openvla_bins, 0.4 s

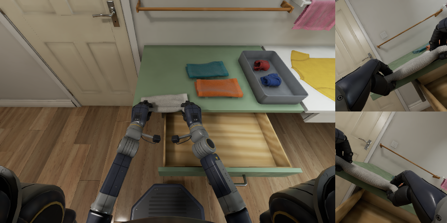R 80 -6 697, -20 -15 97, 0 -99 -16, 5, tips 18 43 121, 21 64 126, 4 63 125, -13 60 122, -28 60 109. L -89 -7 697, 21 -15 97, -1 99 15, 7, tips 16 -39 122, 21 -61 125, 4 -62 125, -13 -60 123, -27 -59 109. Base. Head 0 55. Camera 1381, 0 -57 -82

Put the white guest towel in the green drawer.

129 127 125 127 128 128 0 128 128 128 128 127 128 128 128 128 128 128 128 128 127 128 128 127 125 127 129 128 0 128 124 127 128 131 127 128 130 127 129 130 127 127 129 128 128 128 128 128 128
